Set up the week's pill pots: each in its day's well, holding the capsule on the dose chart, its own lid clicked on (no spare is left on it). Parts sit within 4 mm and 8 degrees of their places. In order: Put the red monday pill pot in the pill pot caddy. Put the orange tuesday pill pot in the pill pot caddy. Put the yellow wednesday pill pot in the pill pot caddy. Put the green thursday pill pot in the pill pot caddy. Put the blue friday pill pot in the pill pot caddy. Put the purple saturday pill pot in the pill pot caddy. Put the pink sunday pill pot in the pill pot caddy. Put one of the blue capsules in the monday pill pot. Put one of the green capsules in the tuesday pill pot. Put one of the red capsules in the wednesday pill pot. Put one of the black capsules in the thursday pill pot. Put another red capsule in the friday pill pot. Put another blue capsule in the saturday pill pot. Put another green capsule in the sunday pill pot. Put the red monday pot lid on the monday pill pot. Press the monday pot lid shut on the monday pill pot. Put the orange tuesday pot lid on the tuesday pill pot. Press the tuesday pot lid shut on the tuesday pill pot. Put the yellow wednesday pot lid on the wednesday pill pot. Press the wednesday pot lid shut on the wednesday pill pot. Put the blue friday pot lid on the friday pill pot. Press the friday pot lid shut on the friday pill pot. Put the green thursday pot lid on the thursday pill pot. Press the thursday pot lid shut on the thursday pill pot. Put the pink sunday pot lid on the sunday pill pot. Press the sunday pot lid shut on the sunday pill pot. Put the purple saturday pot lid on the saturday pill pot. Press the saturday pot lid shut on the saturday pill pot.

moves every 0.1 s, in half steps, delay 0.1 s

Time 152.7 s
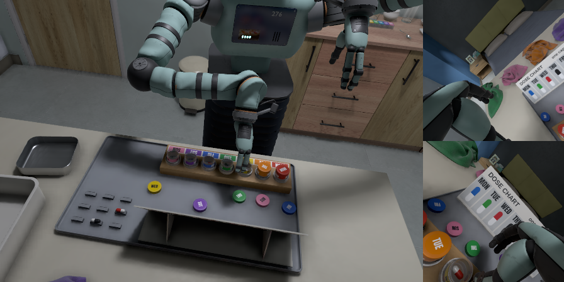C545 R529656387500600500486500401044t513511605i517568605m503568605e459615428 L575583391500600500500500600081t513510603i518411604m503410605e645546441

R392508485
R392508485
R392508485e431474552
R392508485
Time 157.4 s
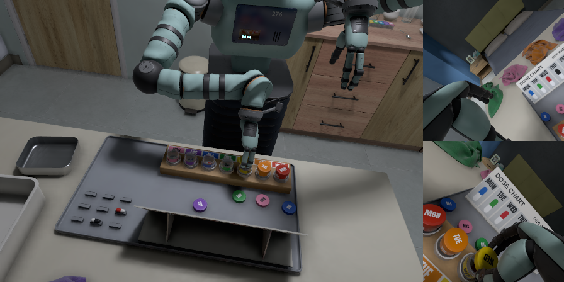C545 R537658392500600500485500401034t513516605i518563605m503562605e466617426 L575583391500600500500500600081t513510603i518411604m503410605e645546441

hold
R498496502
hold
hold
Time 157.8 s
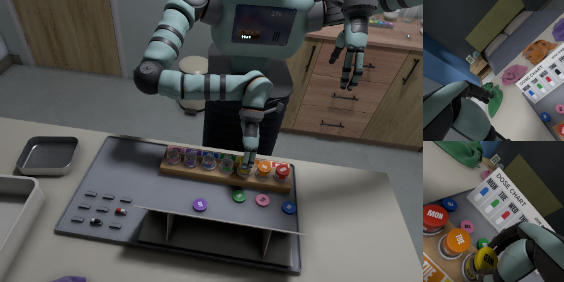C545 R537658392500600500486500401034t513516605i518563605m503562605e466617426 L575583391500600500500500600081t513510603i518411604m503410605e645546441

R498496502
R496496502
hold
hold
R500498502
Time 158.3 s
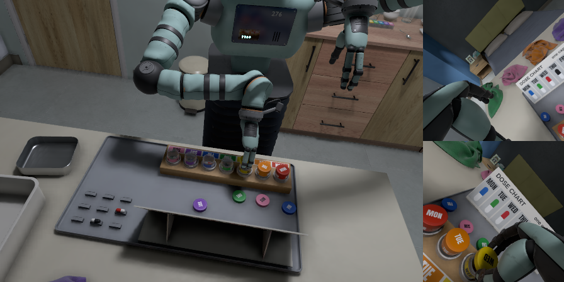C545 R537658392500600500486500401034t513516605i518563605m503562605e466617426 L575583391500600500500500600081t513510603i518411604m503410605e645546441

hold
R498502498512500500500
R496506492524500497500
R498508492530500495500
R498508496530500495500
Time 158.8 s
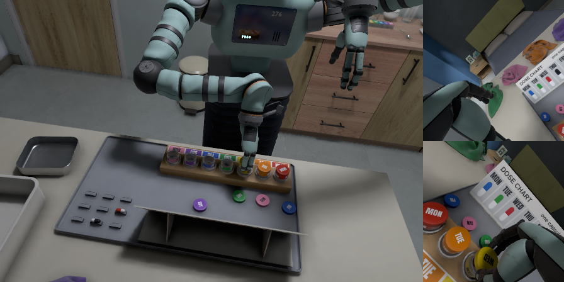C545 R536660391501599512486512402034t513516605i518563605m503562605e466616426 L575583391500600500500500600081t513510603i518411604m503410605e645546441

R500504502518500496500
R500500508504500498500
R500500510488500502500
R500502510476500505500
